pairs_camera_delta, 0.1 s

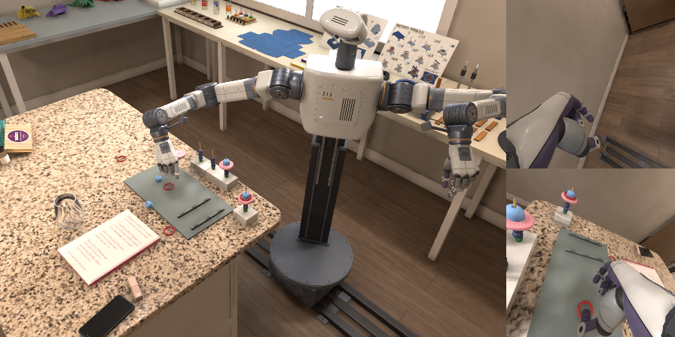R -302 19 1573, 4 74 67, 37 61 -70, 33, tips 16 14 108, 16 79 110, 6 43 74, -10 40 66, -21 39 59. L 585 62 1226, -3 78 62, -5 -62 78, 14, tips 15 -26 125, 15 -67 125, 6 -43 74, -10 -40 66, -21 -39 60. Base. Camera 1072, 3 -79 -62

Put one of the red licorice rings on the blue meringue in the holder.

R: position x=-30 y=+26 z=+13 rotation rx=-2.7 ry=+2.4 rz=+5.9 grip=+1 thumb thumb_x=+0 thumb_y=+0 thumb_z=+0 index index_x=+0 index_y=+0 index_z=+0 middle middle_x=+0 middle_y=+0 middle_z=+0 ring ring_x=+0 ring_y=+0 ring_z=+0 little little_x=+0 little_y=+0 little_z=+0 | L: position x=+0 y=+0 z=+0 grip=-1 thumb thumb_x=+0 thumb_y=+0 thumb_z=+0 index index_x=+0 index_y=+0 index_z=+0 middle middle_x=+0 middle_y=+0 middle_z=+0 ring ring_x=+0 ring_y=+1 ring_z=-1 little little_x=+0 little_y=+0 little_z=+0 | base forward=+0 left=+0 turn_left=+0.0
